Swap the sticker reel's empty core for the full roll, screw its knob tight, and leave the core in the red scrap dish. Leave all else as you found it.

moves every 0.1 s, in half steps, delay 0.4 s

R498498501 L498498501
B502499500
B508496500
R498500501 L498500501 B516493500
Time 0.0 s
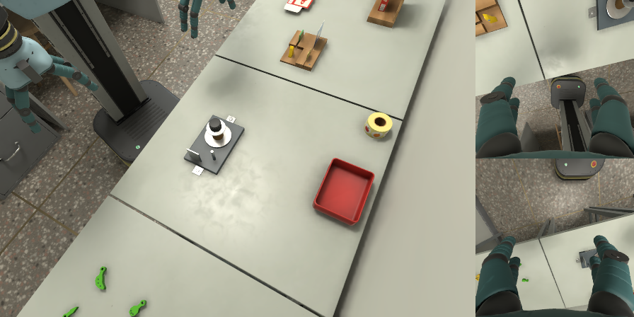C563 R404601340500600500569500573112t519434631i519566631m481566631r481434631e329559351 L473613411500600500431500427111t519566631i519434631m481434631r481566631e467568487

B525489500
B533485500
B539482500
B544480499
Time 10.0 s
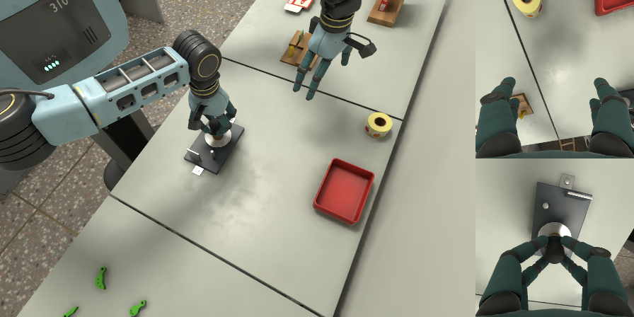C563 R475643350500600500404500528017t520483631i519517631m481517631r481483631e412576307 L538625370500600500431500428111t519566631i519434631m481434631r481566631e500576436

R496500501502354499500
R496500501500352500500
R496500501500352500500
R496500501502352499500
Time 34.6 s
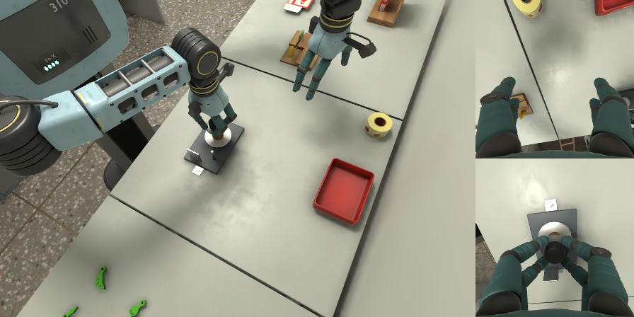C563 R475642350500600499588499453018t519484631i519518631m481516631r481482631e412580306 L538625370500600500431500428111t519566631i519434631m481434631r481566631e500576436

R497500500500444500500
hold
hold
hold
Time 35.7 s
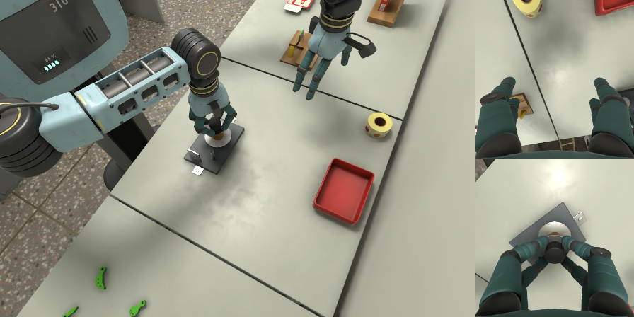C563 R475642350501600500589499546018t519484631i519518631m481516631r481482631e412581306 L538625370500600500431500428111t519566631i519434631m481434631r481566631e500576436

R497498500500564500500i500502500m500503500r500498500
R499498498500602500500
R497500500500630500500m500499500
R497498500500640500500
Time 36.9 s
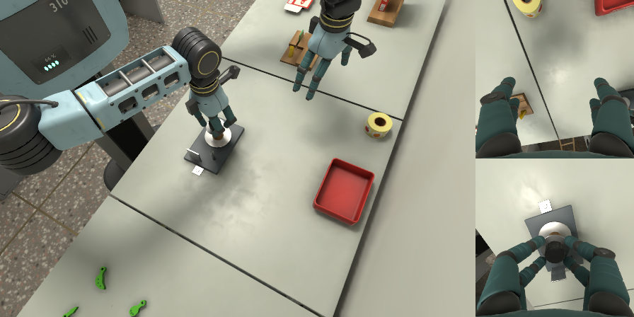C563 R475641350500600500563500422027t519478631i519522631m481521631r481478631e412580306 L538625370500600500431500428111t519566631i519434631m481434631r481566631e500576436

R497500500500646500500
R497502500500640500500
R497500500500600500500
R496500501500556500500
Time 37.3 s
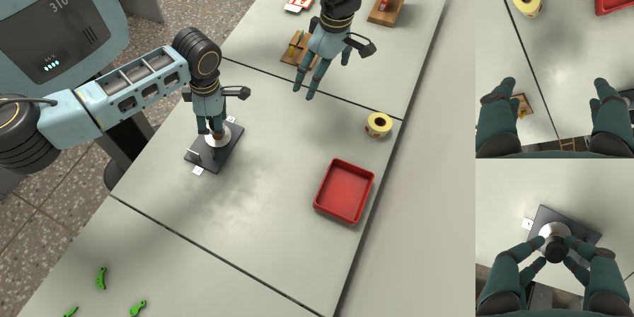C563 R475641350500600500485500401027t519478631i519522631m481521631r481478631e412579306 L538625370500600500431500428111t519566631i519434631m481434631r481566631e500576436

hold
hold
hold
hold
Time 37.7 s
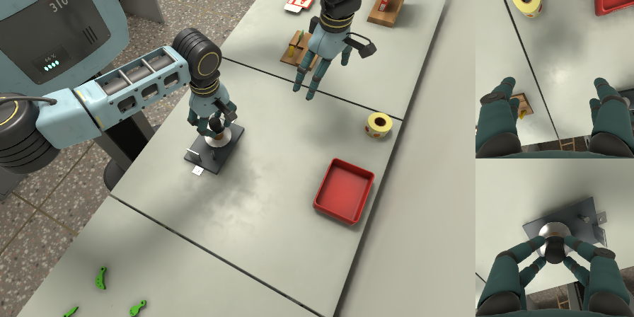C563 R475642350500600500420500440027t519478631i519522631m481521631r481478631e412579306 L538625370500600500431500428111t519566631i519434631m481434631r481566631e500576436

R497500500500498500500t500504500i500495500m500495500r500505500 Lt500488500i500512500m500512500r500488500
hold
R497500500500494500500t500504500i500495500m500495500 Lt500489500i500511500m500511500r500489500
R497498500500490500500t500504500i500494500m500495500r500505500 Lt500489499i500510499m500510499r500490499
R497500500500482500500t500504500r500505500 Lt500489500i500511500m500511500r500489500
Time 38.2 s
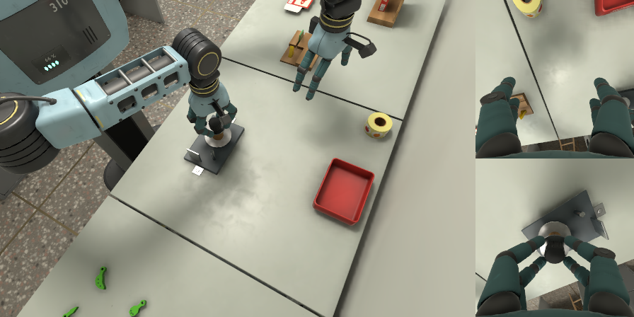C563 R475642350500600500415500448027t519478631i519522631m481521631r481478631e412579306 L538625370500600500431500428111t519566631i519434631m481434631r481566631e500576436

R497500500500468500500t499500500i500498499m500499500r500501500 Lt500489500i500511500m500511500r500489500
R497500500500434500500t500506498i500488495m500490496r500510496 Lt500488500i500512500m500512500r500488500
R497500500500396500500t500512495i500479490m500481491r500519491 Lt500488500i500511500m500511500r500489500
R497500500502370499500t500516493i500473487m500475487r500526487 Lt500488500i500511500m500511500r500489500
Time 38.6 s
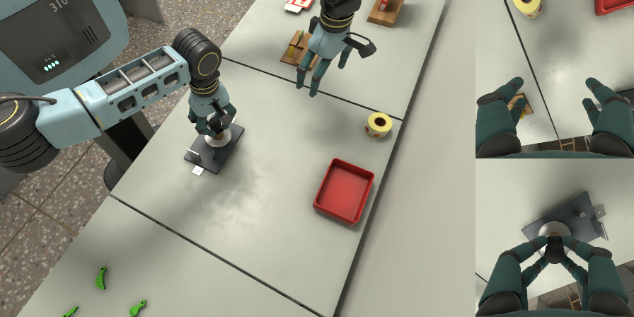C563 R475642350500600500416500445019t519483631i519518632m481516631r481483631e412579306 L538625370500600500431500428088t519552631i519447631m481447631r481553631e500576436

R497500500502358499500 Lt500495500i500511500m500511500r500489500
R500500500500356500500t499516493 Lt500495500i500505500m500505500r500495500
R498500501500354500500 Li500505500m500505500r500495500
R498500501500354500500 Lt500494499i500507499m500507499r500493499
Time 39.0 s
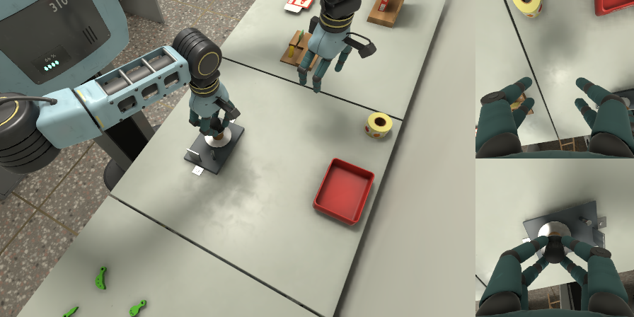C563 R474642350499600500438499422018t519483631i519518632m481515631r481484631e412579306 L538625370500600500431500428060t519537631i519460631m481460631r481540631e500576436

R498500501502354499500 Lt500499500i500501500m500501500r500499500
R498500501500354500500 Li500501500m500501500r500499500
R498500501500354500500
R497498503500352500500
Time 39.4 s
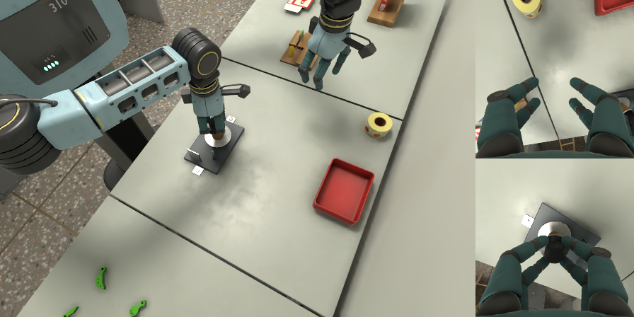C563 R474642350500600499514499401017t520484631i519518632m481515631r481484631e412580306 L538625370500600500431500428044t519529631i519469631m481469631r481531631e500576436

R497496503501352502500
R497494503501354502500
R497494503500362500500
R496494501500400500500
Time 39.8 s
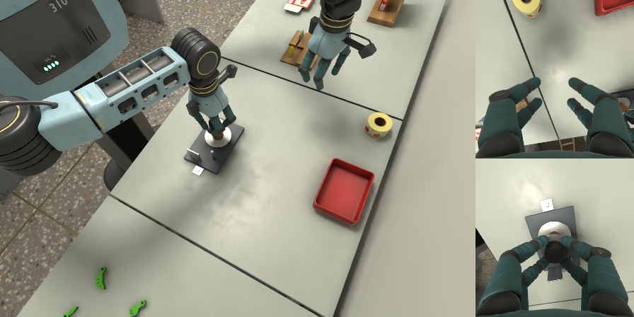C563 R475642350500600499576499435017t520484631i519518632m481515631r481484631e412580306 L538625370500600500431500428040t519528631i519472631m481472631r481528631e500576436

R496496501500444500500
hold
hold
hold
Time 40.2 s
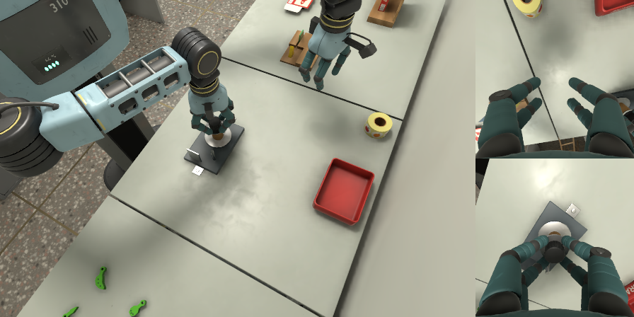C563 R475641350500600500597500523017t520484631i519518632m481515631r481484631e412581306 L538625370500600500431500428040t519528631i519472631m481472631r481528631e500576436

hold
R496488501
R496476501 L492498499
R496460501500502500500 L471496491497498497500
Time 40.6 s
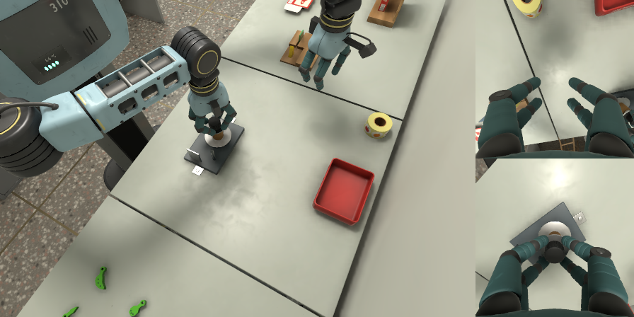C563 R475641350500600500589500546017t520484631i519518632m481515631r481484631e412581306 L538625370500600500431500428040t519528631i519472631m481472631r481528631e500576436

R494448500500504500500 L442496482495498494500
R484434488500506500500 L411494469492496491500
R466428471500506500500 L388492460489494488500
R442442449500508500500 L371492453488494486500
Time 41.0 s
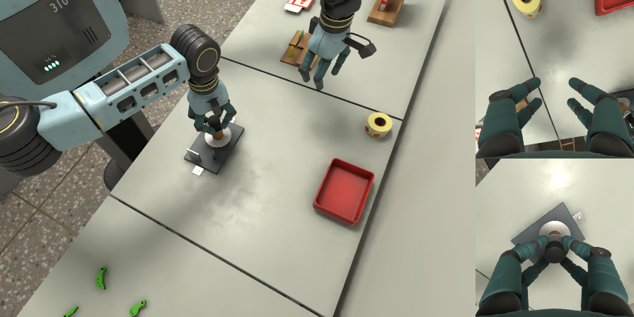C563 R475639350500600500589500546017t520484631i519518632m481515631r481484631e412580306 L538625370500600500431500428040t519528631i519472631m481472631r481528631e500576436

R420464429500508500500 L363492450487494485500
R406484417500508500500 L360492450488494486500
R401494411500508500500 L360492450488492486500e506490476
R400498410500510503500 L359494451488492486500e508486461
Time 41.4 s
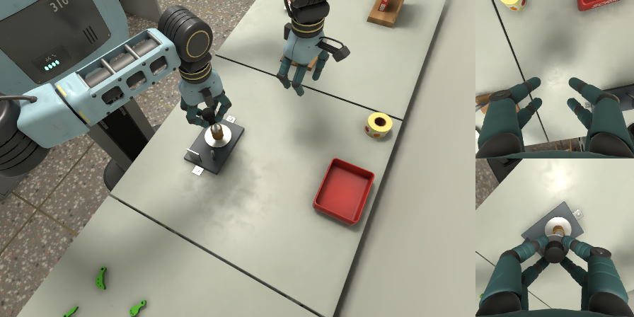C563 R472629347500600500590500543017t520484631i519518632m481515631r481484631e410575303 L524624365506600496433501426040t519528631i519472631m481472631r481528631e499576440

R398498411500510503500 L361500451485494486500e508484445
R399498413500508503500 L370524455484494485500e508490437
R401498414500508503500 L385550460484492485500e508504427
R410498422500508503500 L415574473486492483500
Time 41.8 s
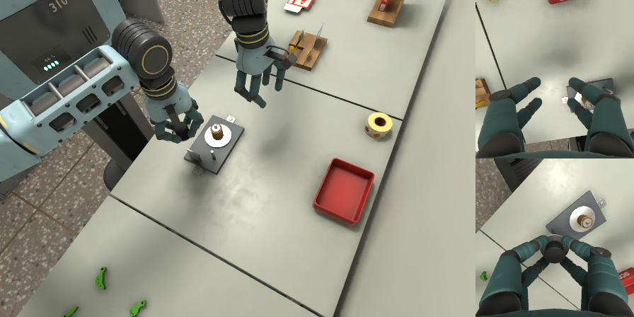C563 R457625334502600500592499539017t520484631i519518632m481515631r481484631e398573289 L502623356515598489436501423040t519528631i519472631m481472631r481528631e499576439

R421500431 L449584484488494486500
R438500448500506503500 L473582494
R454500463e443498483 L489574499495500497500
R473500478 L496564501
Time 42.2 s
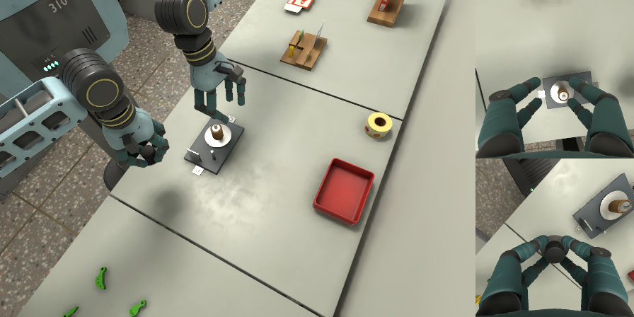C563 R441625320501600500594499535017t520484631i519518632m481515631r481484631e381574277 L482628349525595482439501420040t519528631i519472631m481472631r481528631e500574430

L500552503
L500534503
hold
L498506501
